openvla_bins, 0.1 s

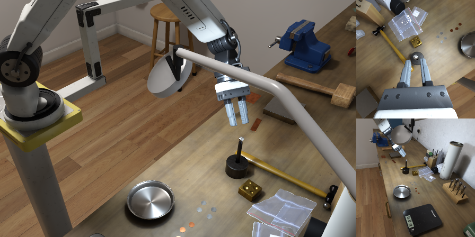R 143 3 814, 21 98 1, -94 20 -27, 20. Camera 669, 1 -78 -63

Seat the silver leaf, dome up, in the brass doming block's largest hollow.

128 129 128 128 128 128 75
